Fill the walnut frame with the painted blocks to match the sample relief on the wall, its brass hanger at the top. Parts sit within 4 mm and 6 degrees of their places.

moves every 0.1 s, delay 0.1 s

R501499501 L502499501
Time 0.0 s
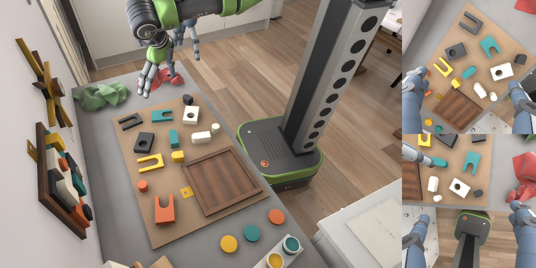C549 R486621456496599484448511585126t500425646i512574647m488574647e551573529 L464625413483599497553512584126t500575645i512426647m488426647e546552426

L502498500499501500500
L501497498498502501500
L501492492495505504500
L500488484491510507500
L500481473486516511500
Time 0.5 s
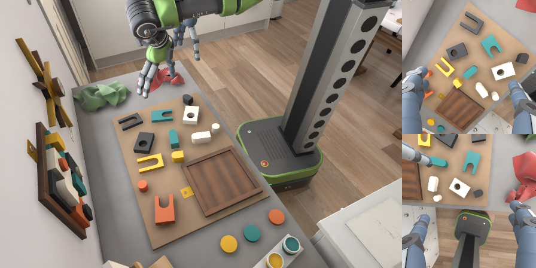C549 R486621456496599485448511585126t500425646i512574647m488574647e551573528 L464624411481598494556516581126t500575645i512426647m488426647e548554426

L499475465481520514500
L501470460477523517500
L502468458475524518500
L504466458474525518500
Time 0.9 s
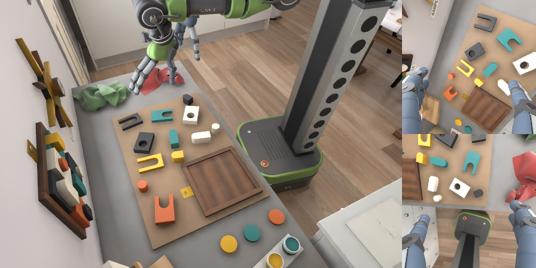C549 R486621456496599485448511585126t500425646i512574647m488574647e551573528 L463616399462590481568542561126t500575645i512426647m488426647e556562428

L505465458473525517500
L506466462475523515500
L507470467477520513500
L506476476482514510500
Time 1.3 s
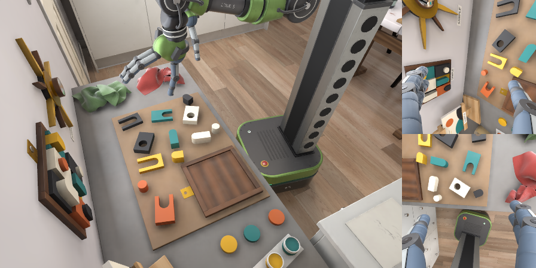C549 R486621456496599485448511585126t500425646i512574647m488574647e551573528 L464605385439574471569568526126t500575645i512426647m488426647e566570428

L504484485488509507500
L502491493
L502496498497502502500
hold
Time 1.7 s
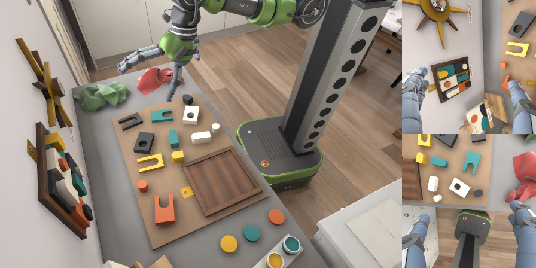C549 R486621456496599485448511585126t500425646i512574647m488574647e551573528 L464600379430565469566575509126t500575645i512426647m488426647e569572429

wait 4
L501498502
hold
L501498502
hold
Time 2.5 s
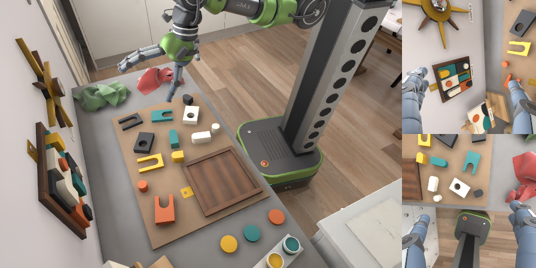C549 R486621456496599485448511585126t500425646i512574647m488574647e551573528 L465599380430564468565575508126t500575645i512426647m488426647e570572429

hold
R500499504500501501500t500505500i500495500m500495500 L504498502t500495500i500505500m500505500
R497499509501503503500t500512500i500488500m500488500 L510497502500499501500t500488500i500512500m500512500
R490499521503509507500 L522494502501497502500t500488500i500512500m500512500
R482499534506515512500t500511499i500490499m500490499 L537491503501495504500t500489500i500511500m500511500
R474499548507521518500t500503500i500501500m500501500 L553487504501493505500t500489500i500511500m500511500
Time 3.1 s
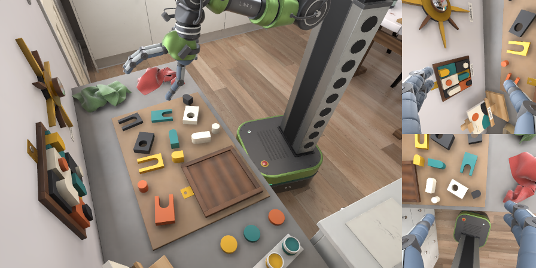C549 R484621460491599487453507588109t500436646i512562647m488562647e553575531 L468598380430563467564576510108t500564646i512438647m488438647e574575430

R468501559508526523500t500509501i500493501m500493501 L565483505501491507500t500489500i500511500m500511500
R464506566507528527500t500503500i500497500m500497500 L572481506502490507500t500489500i500511500m500511500
R462513569505529529500t500504500 L575481506502490508500t500489500i500511500m500511500
R461527570503528531500t500501499i500497499m500497499 L575481507502489508500t500489500i500511500m500511500
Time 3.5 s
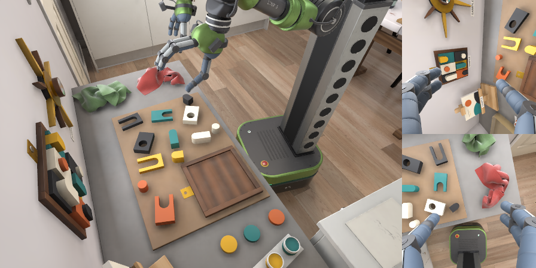C549 R472622479465594501480491598097t500443646i512557647m488557647e564581540 L489593381429559461557580517083t500551646i512450647m488450647e592583436

R461539568502527532500t500511501i500492501m500492501 L575481507501489507500t500489500i500511500m500511500
R466546562500523530500t500500499i500499500m500499500 L574480507501489507500t500489500i500512500m500512500
R472544552499518526500t500498500 L573480507501489506500t500488500i500512500m500512500
R481534537499512519500 L566482507501490506500t500488500i500512500m500512500
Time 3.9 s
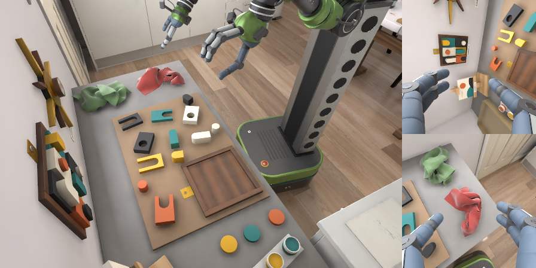C549 R459634500439577517513488598088t500448646i512553647m488553647e573585547 L514587383429553454547585525057t500538646i512463647m488463647e610586445

R489522523500507512500 L556484506501491505500t500495499i500504499m500504499
R495512511500504506500 L539489504501493503500t500485495i500512497m500512497
L524493502t500496499i500503499m500503499
Lt500487497i500510498m500510498
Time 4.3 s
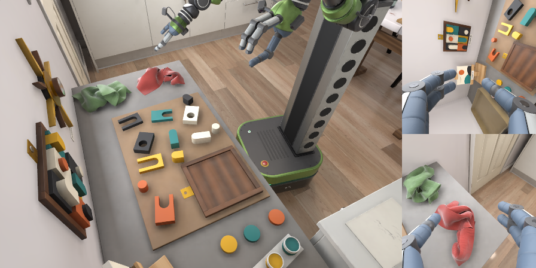C549 R455641508431569522522491597094t500444646i512555647m488555647e574585548 L530582384431550448541586530038t500528645i512472646m488472646e619587451

L505499501t500504502i500498501m500498501
hold
hold
Li500498501m500498501
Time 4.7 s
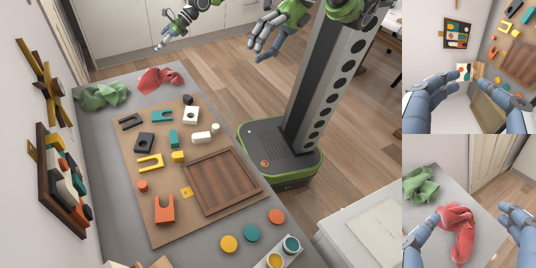C549 R454642508431568523523491597094t500444646i512555647m488555647e574585548 L533582384432550447540586531033t500525645i512475646m488475646e621586452

hold
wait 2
R501499501
L501500500
hold
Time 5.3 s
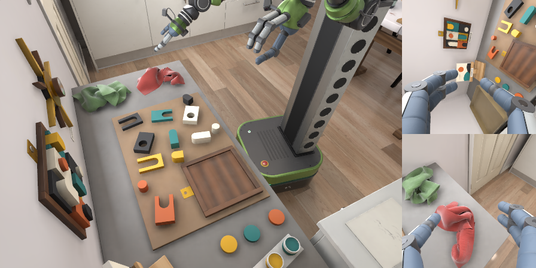C549 R455642508431568523523491597094t500444646i512555647m488555647e574585548 L533582384432550447540586531036t500527645i512474647m488474647e621586452

hold
B501502501
B505509504
R501499500 B511519508
B516530512
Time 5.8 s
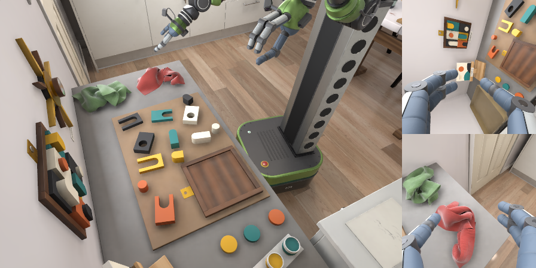C549 R454642505430568522522492597094t500444646i512555647m488555647e573585543 L534581382432550446540587531036t500527645i512474647m488474647e620586448

B521539516
B525546519
L500501496 B527552522
B529556523
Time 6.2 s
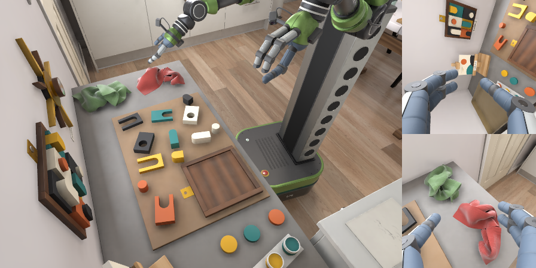C549 R450642481429568519518492598094t500444646i512555647m488555647e567585527 L534582361435550444538586533036t500527645i512474647m488474647e618586433

B530557524
B530557524
B529555523
B527552522
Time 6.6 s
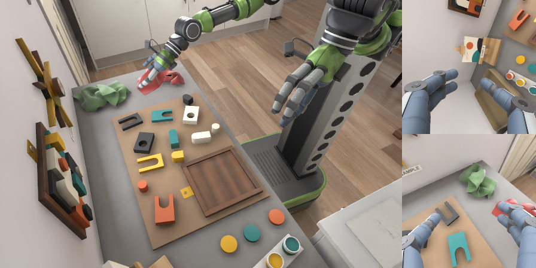C549 R445642436428568513510491599094t500444646i512555647m488555647e558585488 L539582323439550439536586536036t500527645i512474647m488474647e617586399

R501499501 B524546520
B521539517
B517531513
B512522509
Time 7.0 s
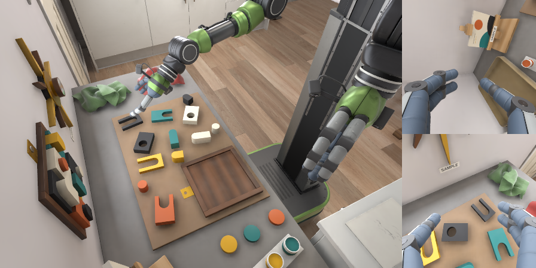C549 R444642404427568510505491599094t500444646i512555647m488555647e554585465 L544582296443551435533586538036t500527645i512474647m488474647e618586380

B506511505
hold
hold
hold
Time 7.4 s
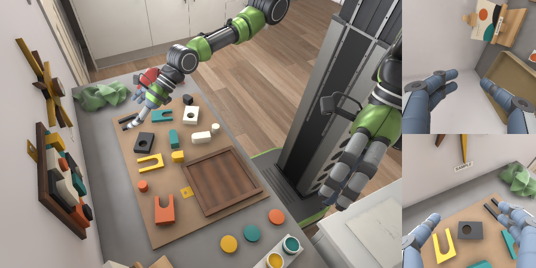C549 R444641397427568508503491600094t500444646i512555647m488555647e554585461 L546582292444551435533586538036t500527645i512474647m488474647e618586377

hold
hold
hold
hold
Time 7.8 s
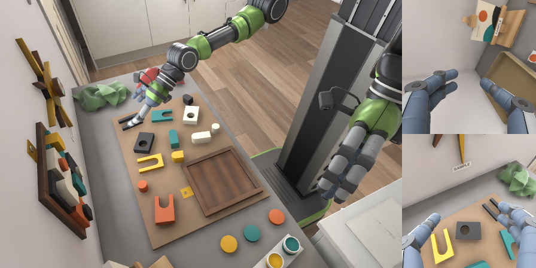C549 R444642398427568508503492600094t500444646i512555647m488555647e553585461 L546582292444550434533586538036t500527645i512474647m488474647e618586376

hold
hold
hold
hold
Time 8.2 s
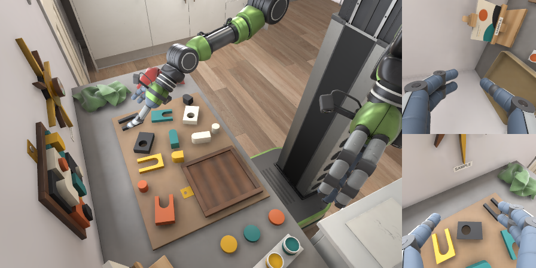C549 R444641398427568508503491600094t500444646i512555647m488555647e553585461 L546582292444550434533586538036t500527645i512474647m488474647e618586376

hold
hold
R501502500 L501502500
R501508501e500509500 L501508501e500509500
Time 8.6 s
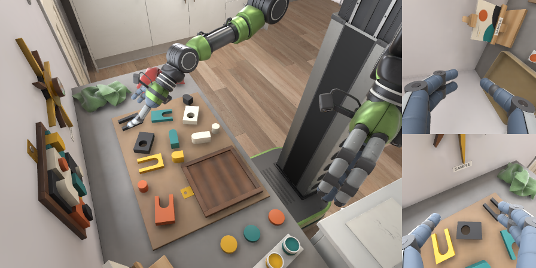C549 R444642398427568508503491600094t500444646i512555647m488555647e553585461 L546582292444550434533586538036t500527645i512474647m488474647e618586376

R501517501e500518500 L501517502e500518500
R501525501e499525500 L501525502e500525500
R501528501e499527499 L501528501e501527501
R500527501e499527500 L501527500e500527500
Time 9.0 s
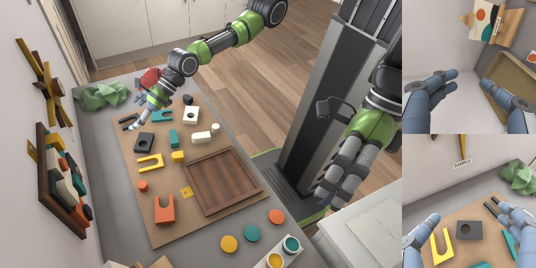C549 R444648398427568508503491600094t500444646i512555647m488555647e553592461 L546588292444550434533586538036t500527645i512474647m488474647e618593377

R500520501e500524500 L501520500e498524498
hold
R501503501 L501503501
hold
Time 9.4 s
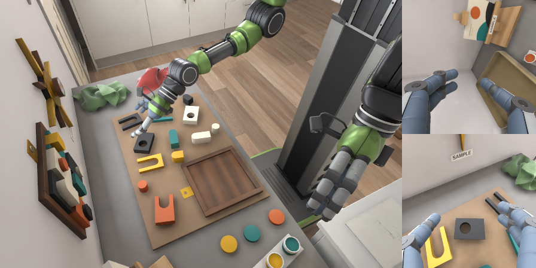C549 R444654398427568508503491600094t500444646i512555647m488555647e553598461 L546594292444550434533586538036t500527645i512474647m488474647e618599376

hold
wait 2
R501500501
R501502502
R501508503
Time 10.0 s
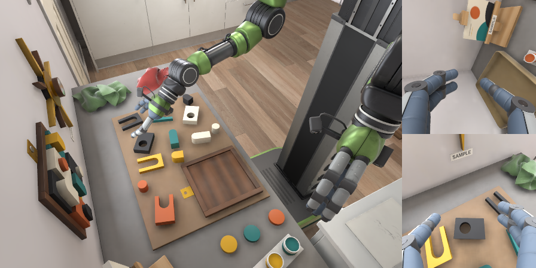C549 R444654398427568508503491600094t500444646i512555647m488555647e553598461 L546594292444550434533586538036t500527645i512474647m488474647e618599376

R501516503
R501526503
R501534502
R501536502
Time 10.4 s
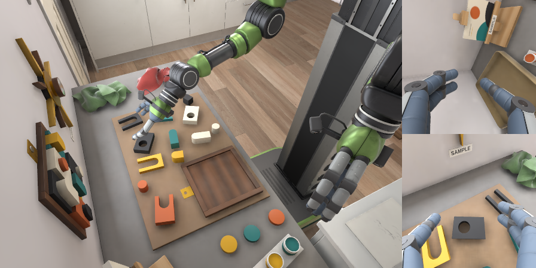C549 R444660399427568508503491600094t500444646i512555647m488555647e552597460 L546594292444550434533586538036t500527645i512474647m488474647e618599376

R500534502
R500525501
R501516501
hold
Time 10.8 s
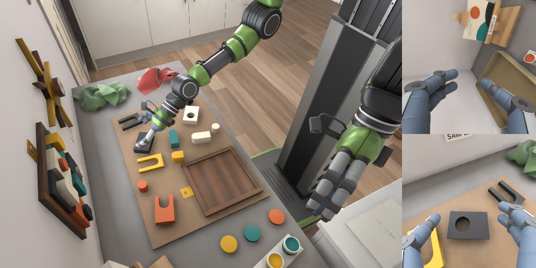C549 R444671399427568508503491600094t500444646i512555647m488555647e549596458 L546594292444550434533586538036t500527645i512474647m488474647e618599376

hold
hold
hold
R500501500
R500503500
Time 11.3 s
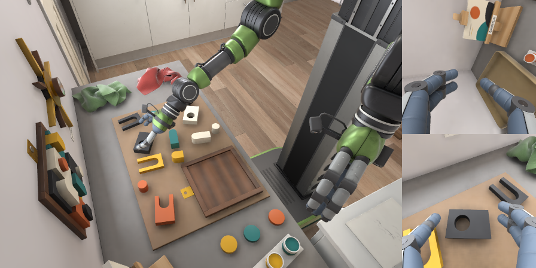C549 R444672399427568508503491600094t500444646i512555647m488555647e549596458 L546594292444550434533586538036t500527645i512474647m488474647e618599376

R501509500
R501514500
R501518501
R501518501
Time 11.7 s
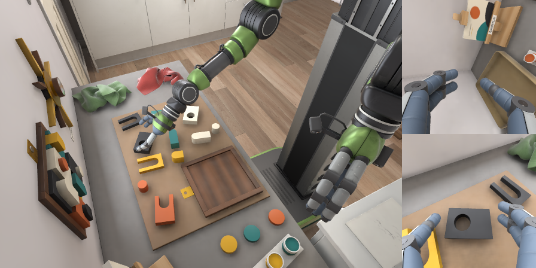C549 R444675399427568508503491600094t500444646i512555647m488555647e547596456 L546594292444550434533586538036t500527645i512474647m488474647e618599376

R501515501
R501510501
hold
hold
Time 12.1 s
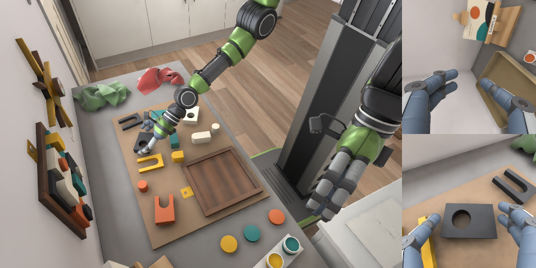C549 R444680399427568508503491600094t500444646i512555647m488555647e544595455 L546594292444550434533586538036t500527645i512474647m488474647e618599376

hold
hold
R501500500t500503500i500497500m500497500
R501501500t500504500i500496500m500496500
Ri500496500m500496500
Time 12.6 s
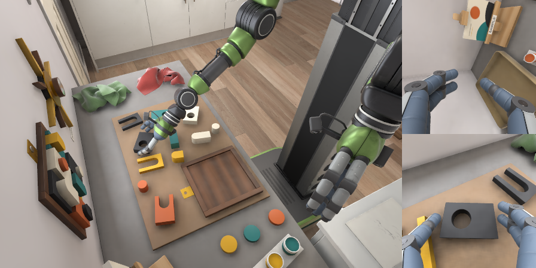C549 R444681399427568508503491600090t500446646i512553647m488553647e544595455 L546594292444550434533586538036t500527645i512474647m488474647e618599376

R501499501t500504500i500496500m500496500
R501495501t500504500i500496500m500496500
R501489501t500504500i500496500m500496500
R502477500500499499500t500502500i500499500m500498500
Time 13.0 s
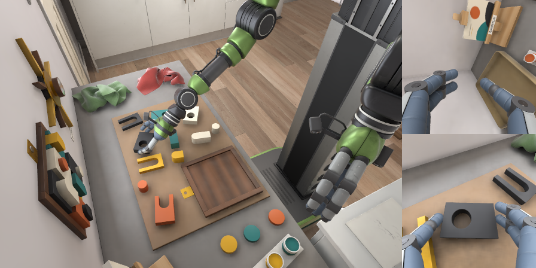C549 R444680399427568508503491600083t500449646i512549647m488550647e545595455 L546594292444550434533586538036t500527645i512474647m488474647e618599376

R503466499500498498500t500506500i500496500m500495500
R510460498503493495500t500511500i500493500m500491500
R519461497505487491500
R531471495508478486500t500512500i500493500m500487500
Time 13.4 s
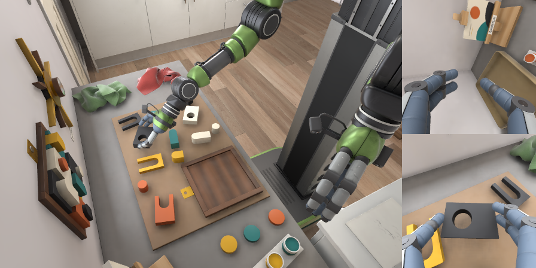C549 R447669398431572505496489599078t500452646i512543647m488551647e551597460 L546594292444550434533586538036t500527645i512474647m488474647e618599376

R541482492509469482500t500510500m500487500
R548491489509462480500t500507500i500499500m500489500
R552495487507458480500t500504500i500502500m500491500
R553497486505455482500t500503500i500504500m500492500
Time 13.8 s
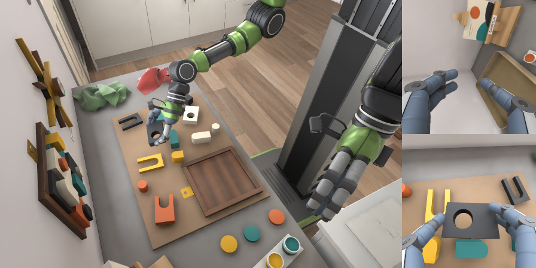C549 R462664394448585490457484589076t500453646i512540647m488551646e554598462 L546594292444550434533586538036t500527645i512474647m488474647e618599376

R554498486502453484500t500502500m500493500
R554498486499452486500t500502500i500503500
R554499486496452488500m500494500
R554499487492452490500t500504500i500501500m500491500
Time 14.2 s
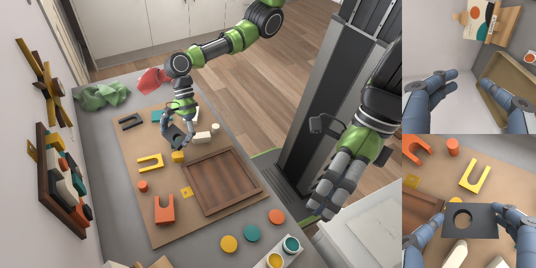C549 R480664389473592470416493554079t500451646i512544647m488551646e551597461 L546594292444550434533586538036t500527645i512474647m488474647e618599376

R554500486489452492500t500507500i500498500m500490500
R554501486486452494500t500508500i500497500m500489500
R554504486483453497500m500490500
R554511487480455499500t500506500i500499500m500491501
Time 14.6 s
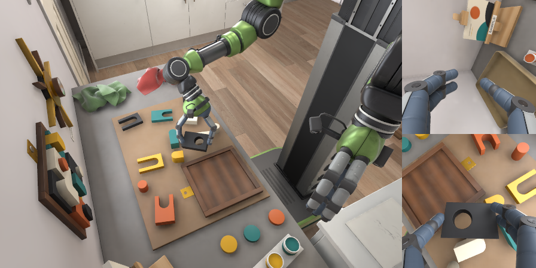C549 R495665385498588453400502509078t500452646i512542647m488550646e549597460 L546594292444550434533586538036t500527645i512474647m488474647e618599376

R552518487478458501500t500505500i500501500m500493501
R546526489478464502500t500503500i500502500m500493500
R539529491480471502500i500503500m500494500
R527524495486481502500t500502500
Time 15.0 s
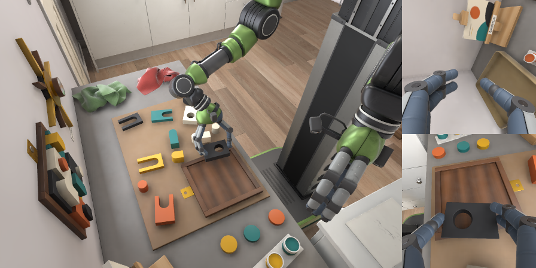C549 R514672380525573436408496460079t500451646i512543647m488551647e547595456 L546594292444550434533586538036t500527645i512474647m488474647e618599376

R516516497491489501500t500503500
R508508499496495501500t500505500i500499500m500492500
Rt500507500i500497500m500490500
Rt500508500
